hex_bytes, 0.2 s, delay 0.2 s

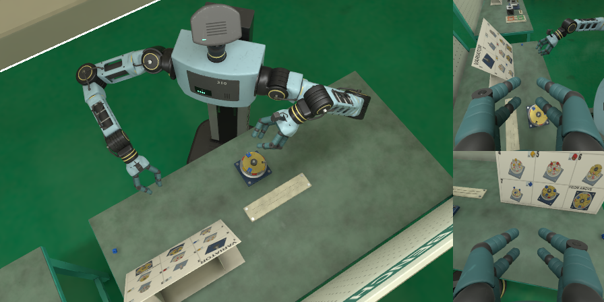R -305 1323 422, 50 64 -58, -76 0 -65, 29, tips 19 -22 131, 19 23 131, -19 23 131, -19 -23 131. L 93 1046 485, -71 65 -27, -36 0 93, 23, tips 18 20 131, 19 -20 131, -19 -20 131, -19 20 131. Base. Camera 1463, -2 92 39, 100 2 0

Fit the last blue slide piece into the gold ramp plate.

800800800800800800BE5800800800800800800800800800800800800802801802800800800CBA8008008008008008008008008008008008008A57298F8
